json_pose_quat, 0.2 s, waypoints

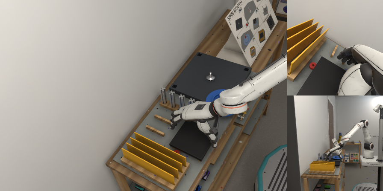R 538 408 72, 2 10 -99, 100 0 2, 136, tips 21 -29 167, 30 162 169, 6 163 170, -18 164 164, -39 158 138. Base. Camera 158 1031 1159, 47 -48 -74, -81 -57 -15
{"arm": {"position": [0.538, 0.408, 0.072], "rotation": [0.028, -0.706, -0.707, -0.045], "gripper": 0.136, "thumb": [0.021, -0.029, 0.167], "index": [0.030, 0.162, 0.169], "middle": [0.006, 0.163, 0.170], "ring": [-0.018, 0.164, 0.164], "little": [-0.039, 0.158, 0.138]}, "base": [0.000, 0.000, 0.000]}

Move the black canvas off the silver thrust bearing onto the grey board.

{"arm": {"position": [0.539, 0.405, 0.064], "thumb": [0.021, -0.027, 0.168], "index": [0.030, 0.161, 0.169], "middle": [0.005, 0.162, 0.170], "ring": [-0.018, 0.160, 0.167], "little": [-0.040, 0.156, 0.139]}}
